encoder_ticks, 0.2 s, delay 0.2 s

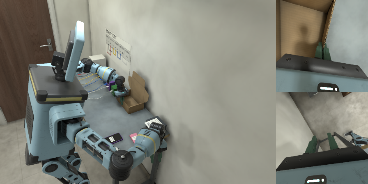R joints 97 75 -87 102 75 -95 134, 421 -501 966, -7 -26 -96, -96 27 0, 36. L joints 100 32 -102 81 97 -63 -44, 542 141 890, 0 -26 -97, -100 1 0, 3. Torso joints 476. Base. Camera -75 -969 1907, 47 67 -57, 85 -52 7
3152,2896,1061,3213,2900,966,3568,36,3190,2412,891,2975,3156,1332,1549,3,476,0,0,2048

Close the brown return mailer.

3151,2895,1061,3212,2900,966,3568,36,3268,2451,907,3060,3185,1277,1614,0,477,0,0,2048
